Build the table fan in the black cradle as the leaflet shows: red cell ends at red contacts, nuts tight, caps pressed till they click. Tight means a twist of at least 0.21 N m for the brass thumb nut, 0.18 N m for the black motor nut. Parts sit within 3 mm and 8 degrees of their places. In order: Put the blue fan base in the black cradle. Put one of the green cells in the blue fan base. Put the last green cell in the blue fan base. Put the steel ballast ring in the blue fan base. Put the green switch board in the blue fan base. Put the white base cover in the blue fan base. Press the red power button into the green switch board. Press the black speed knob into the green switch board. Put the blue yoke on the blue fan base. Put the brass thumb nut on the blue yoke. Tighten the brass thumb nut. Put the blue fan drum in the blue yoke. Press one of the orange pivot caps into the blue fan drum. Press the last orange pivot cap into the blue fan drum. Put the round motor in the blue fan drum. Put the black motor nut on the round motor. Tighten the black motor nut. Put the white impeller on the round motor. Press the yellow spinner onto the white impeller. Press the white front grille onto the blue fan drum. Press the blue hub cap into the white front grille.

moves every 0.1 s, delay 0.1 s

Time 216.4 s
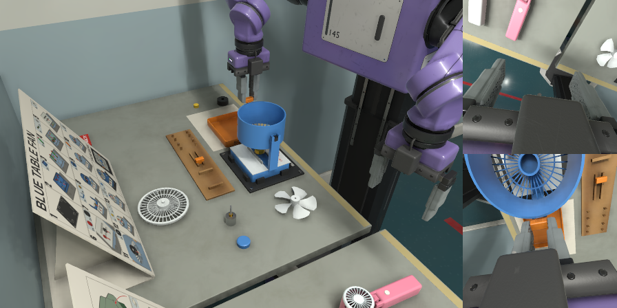C538 R510627471500600500409500459023e483537542 L575621370500600500436500577094e620506407

R501502500500504500500
R500504500
R500506500
R500507500
R500507500
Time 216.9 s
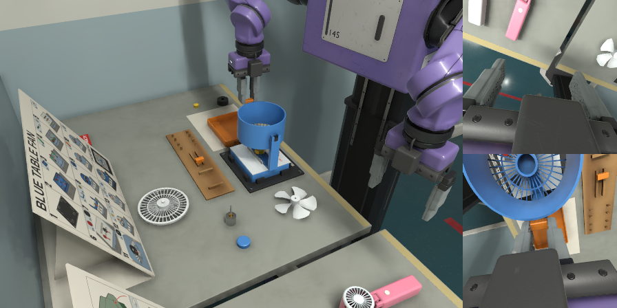C538 R510629471500600500408500462023e483537541 L575621370500600500436500577094e620506407

R500507500
R500507500
R500506501
R500506501
R500507500
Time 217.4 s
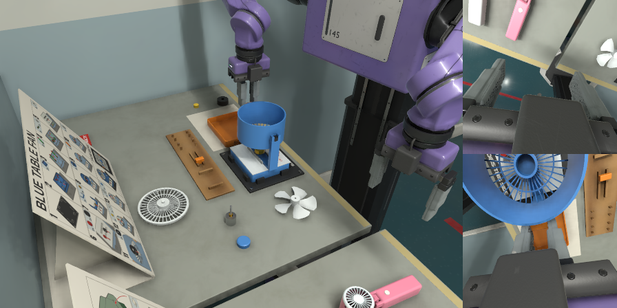C538 R510632471500600500408500462023e482538540 L575621370500600500436500577094e620506407

R500507500
R500507500
hold
hold
R500500500
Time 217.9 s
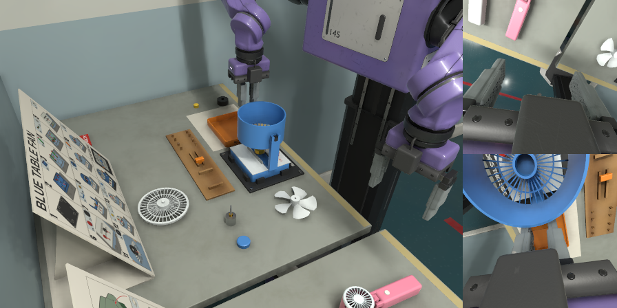C538 R510633471499600499408499462023e482539540 L575621370500600500436500577094e620506407

hold
hold
hold
hold
hold
